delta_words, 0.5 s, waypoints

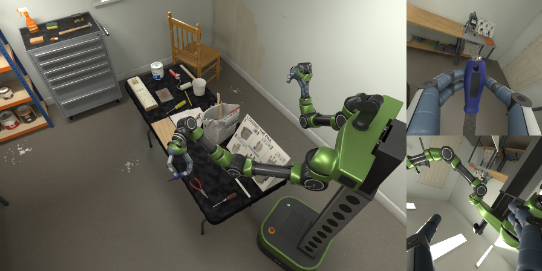R 543 1041 1237, -18 6 -98, 82 55 -12, 122, tips 0 -70 145, 12 69 147, -12 69 146. L -103 1039 648, 20 45 -87, -90 -28 -34, 31, tips 0 24 145, 12 -24 146, -12 -24 146. Base. Camera 1565, 0 77 64, 100 1 0

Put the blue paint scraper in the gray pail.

R right 0 close 1i500500500m500500500 L right 0 close 15t500480493i500517494m500518493 B492502322
